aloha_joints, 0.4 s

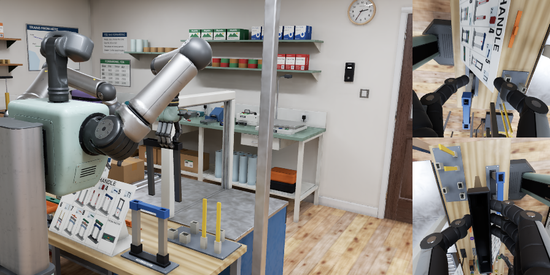R joints 143 28 -118 114 -71 42 -10, 451 -134 478, -1 -1 -100, -100 -1 1, 21, tips 0 -20 144, 23 19 146, 0 19 146, -23 19 147. L joints 125 35 -112 129 -71 21 3, 407 139 354, 0 -1 -100, 100 1 0, 37, tips 0 29 144, 23 -103 129, 0 -26 146, -23 -102 129. Torso joints 815. Base. Camera -734 -1112 814, 81 55 -20, 57 -82 2
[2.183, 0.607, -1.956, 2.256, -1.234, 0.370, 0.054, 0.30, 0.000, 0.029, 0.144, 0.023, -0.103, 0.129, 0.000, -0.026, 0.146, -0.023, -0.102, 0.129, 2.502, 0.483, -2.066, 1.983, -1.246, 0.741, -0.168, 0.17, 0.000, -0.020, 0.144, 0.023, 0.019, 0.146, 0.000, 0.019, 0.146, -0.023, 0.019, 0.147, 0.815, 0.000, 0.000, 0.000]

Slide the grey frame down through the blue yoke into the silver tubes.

[2.183, 0.606, -1.957, 2.252, -1.235, 0.370, 0.051, 0.30, 0.000, 0.029, 0.144, 0.023, -0.102, 0.130, 0.000, -0.026, 0.146, -0.023, -0.102, 0.130, 2.583, 0.584, -1.945, 2.182, -1.276, 0.824, -0.023, 0.05, 0.000, 0.015, 0.123, 0.023, -0.004, 0.137, 0.000, -0.002, 0.138, -0.023, -0.004, 0.137, 0.815, 0.000, 0.000, 0.000]
